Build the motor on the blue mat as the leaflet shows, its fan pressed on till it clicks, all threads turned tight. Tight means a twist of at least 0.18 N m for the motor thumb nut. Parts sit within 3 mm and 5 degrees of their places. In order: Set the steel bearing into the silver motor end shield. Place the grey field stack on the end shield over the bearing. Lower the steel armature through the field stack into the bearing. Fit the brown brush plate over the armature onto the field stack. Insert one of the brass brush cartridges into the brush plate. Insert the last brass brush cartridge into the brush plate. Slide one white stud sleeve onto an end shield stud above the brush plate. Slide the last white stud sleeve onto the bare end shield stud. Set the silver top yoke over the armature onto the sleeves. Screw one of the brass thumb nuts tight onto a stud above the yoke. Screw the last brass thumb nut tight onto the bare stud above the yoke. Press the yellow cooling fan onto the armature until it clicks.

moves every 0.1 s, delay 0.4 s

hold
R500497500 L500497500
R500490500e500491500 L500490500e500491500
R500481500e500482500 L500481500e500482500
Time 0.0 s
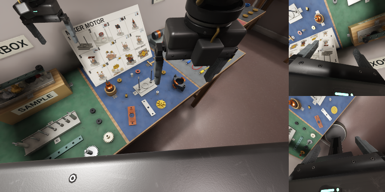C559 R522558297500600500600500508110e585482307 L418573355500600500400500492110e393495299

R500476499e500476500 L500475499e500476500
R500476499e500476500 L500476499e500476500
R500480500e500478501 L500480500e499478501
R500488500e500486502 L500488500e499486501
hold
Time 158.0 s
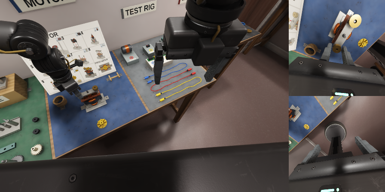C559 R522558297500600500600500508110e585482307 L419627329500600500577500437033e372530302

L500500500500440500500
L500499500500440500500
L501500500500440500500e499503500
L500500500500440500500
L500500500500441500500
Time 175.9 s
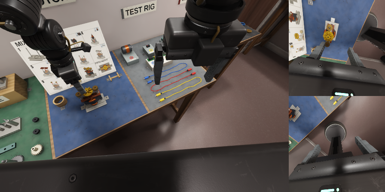C559 R522558297500600500600500508110e585482307 L434603326500600500547500412072e382510302

done
